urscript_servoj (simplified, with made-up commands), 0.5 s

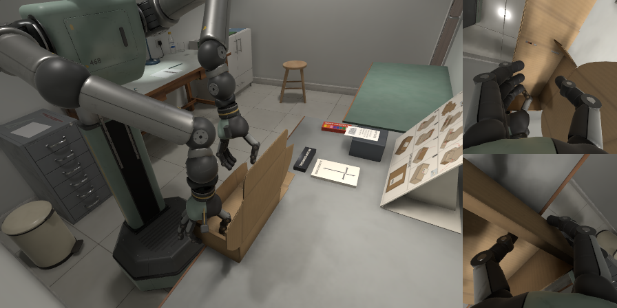R joints 86 5 -125 53 -65 18 -88, 615 -128 804, -7 -8 -99, -63 -77 11, 99, tips 0 -47 143, 23 20 146, 0 70 147, -23 48 147. L joints 112 11 -135 95 -44 4 18, 599 73 924, 25 -4 -97, 88 42 21, 52, tips 0 35 145, 23 -34 147, 0 -34 147, -23 -35 147. Torso joints 768. Base. Camera 998 -396 1388, -56 60 -58, 77 64 -9
right: servoj([1.5026, 0.0841, -2.1827, 0.9217, -1.1300, 0.3059, -1.5397])
right: rq_move(55)
right: set_thumb([0.000, -0.047, 0.143])
right: set_index([0.023, 0.020, 0.146])
right: set_middle([0.000, 0.070, 0.147])
right: set_ring([-0.023, 0.048, 0.147])
left: servoj([1.9600, 0.1860, -2.3602, 1.6641, -0.7592, 0.0697, 0.3155])
left: rq_move(150)
left: set_thumb([0.000, 0.035, 0.145])
left: set_index([0.023, -0.034, 0.147])
left: set_middle([0.000, -0.034, 0.147])
left: set_ring([-0.023, -0.035, 0.147])
set_torso([0.768])
set_base([0.000, 0.000, 0.0000])

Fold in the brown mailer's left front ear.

right: servoj([1.4859, 0.0573, -2.2016, 0.8713, -1.1374, 0.3293, -1.5547])
right: rq_move(45)
right: set_thumb([0.000, -0.053, 0.147])
right: set_index([0.023, 0.019, 0.147])
right: set_middle([0.000, 0.069, 0.146])
left: servoj([1.8376, 0.3635, -2.1934, 1.5621, -0.8196, 0.1068, 0.4363])
left: rq_move(149)
left: set_thumb([0.000, 0.036, 0.145])
left: set_middle([0.000, -0.035, 0.147])
set_torso([0.767])
set_base([0.000, 0.000, 0.0002])
